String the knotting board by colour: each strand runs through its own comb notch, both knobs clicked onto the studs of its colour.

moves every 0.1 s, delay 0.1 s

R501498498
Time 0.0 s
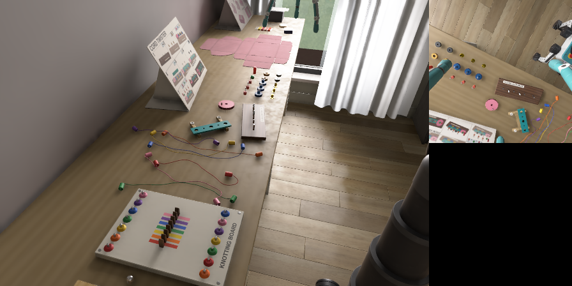C535 R567574533500600500467500406175t500404700i583548700m417548700e654517506

Rt500506500i495497500m505497500
R501496498t500512500i490494500m510494500
Rt500512500i490494500m510494500
R500496499t500511500i491495500m509495500
Rt500511500i490495500m510495500
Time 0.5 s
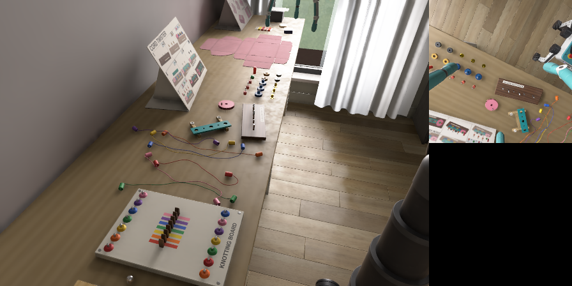C535 R567573533500600500467500406156t500416700i573542700m427542700e654517506

Rt500511500i491495500m509495500
Rt500511500i491495500m509495500
Rt500511500i491494500m509494500
Rt500511500i491494500m509494500
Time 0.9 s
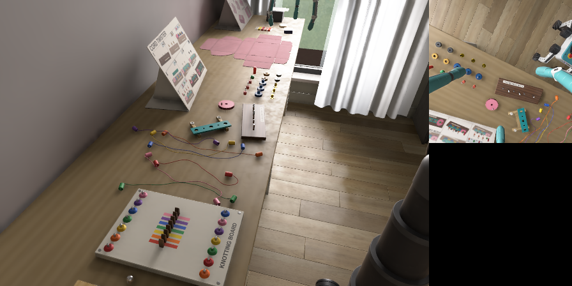C535 R567573533500600500467500406129t500430700i562536700m438536700e654517506

Rt500511500i490494500m510494500
Rt500511500i490495500m510495500
R501497496t500511500i490495500m510495500
Rt500512500i490494500m510494500
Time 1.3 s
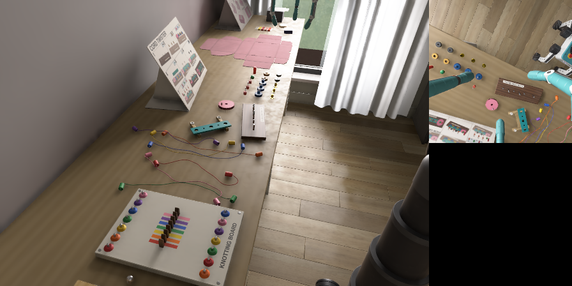C535 R567573533500600500467500406099t500445700i549528700m451528700e654517506

Rt500512500i490494500m510494500
Rt500512500i490494500m510494500
Rt500512500i489494500m511494500
Rt500513500i489494500m511494500
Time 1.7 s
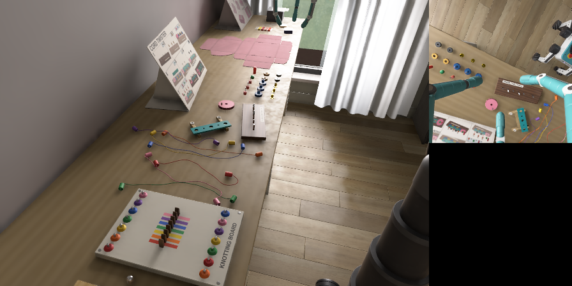C535 R567573532500600500467500406069t500461700i536521700m464521700e654517506

Rt500513500i489494500m511494500
Rt500506500i489493500m511494500
R501501498t500506500i495497500m505497500
R501506498i495497500m505497500e501506500
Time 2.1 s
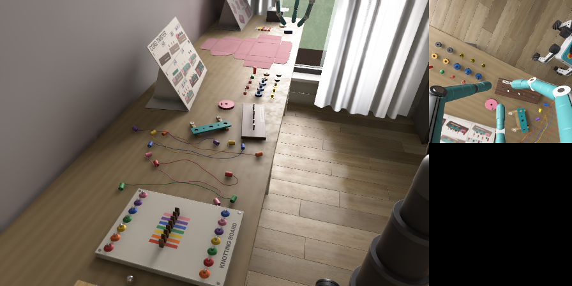C535 R567573532500600500467500406037t500477700i522513700m478513700e654517506

R501515498t500507498i492496498m507495498e501513500
R500523499t500517494i479488492m521488492e501519499
R500527499t500499500i501500500m500500501e501520499
R501524499i507504503m493504503e501519499
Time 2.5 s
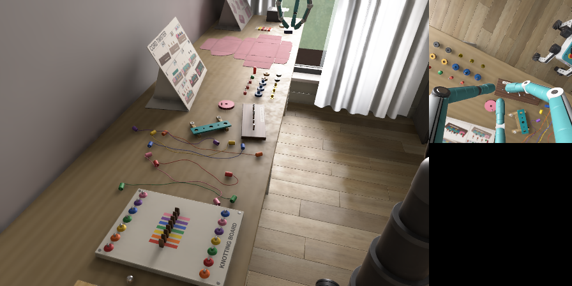C535 R567577532500600500467500406011t500487697i510506697m490506697e654520506

R501521498i510506504e501518499
R501518498e500518499
R500519498e500518499
R500518499e500518499
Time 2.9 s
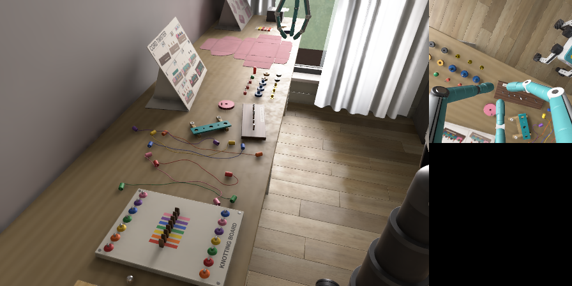C535 R567585532500600500467500406026t500481699i516509700m483510700e655526506

R500519499e500518499
R501519498e500518500
R501520498e500518499
R501521498e500518500
